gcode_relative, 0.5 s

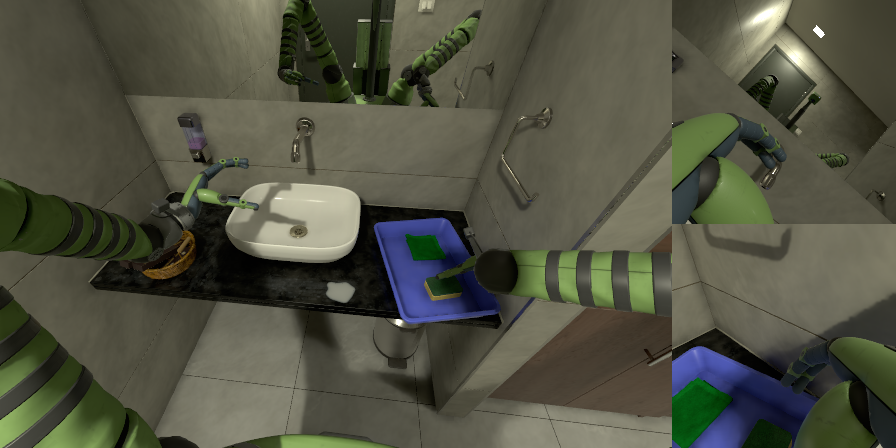R 552 -265 959, 43 29 -86, 46 -89 -7, 118, tips 15 -26 142, 23 108 144, 6 108 144. L 598 281 1155, 48 -87 -12, -86 -43 -29, 118, tips 15 27 141, 23 -110 144, 6 -110 144. Camera 55 9 1547, 73 8 -68, 11 -99 0

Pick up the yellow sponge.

T1 G91 G1 X15.0 Y17.0 Z-15.9 A-0.9 B-2.9 C1.5 S118.1
